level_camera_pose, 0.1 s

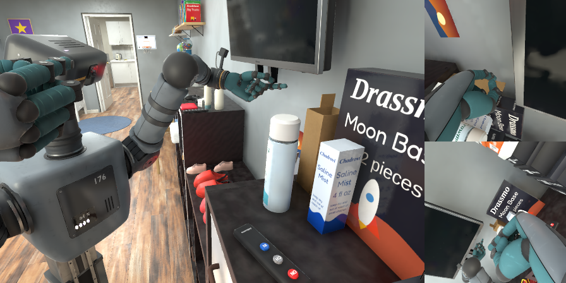R -155 23 258, 25 -14 96, 96 13 -24, 0, tips 21 44 80, 17 47 124, 6 44 74, -10 40 66, -22 39 59. L 161 99 699, 56 -31 -77, -74 -61 -29, 0, tips 33 -78 94, 29 -110 121, 5 -41 64, -10 -37 58, -22 -37 54. Camera 392, 0 39 92, 100 1 0
R461506315525486596596513476000t500500500i500500500m500500500r500500500l500500500 L540525425556469423426439471000t500500500i500500500m500500500r500500500l500500500

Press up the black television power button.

Rr500500501 L541525424551455427421442480000t500500501i500499500m500500501
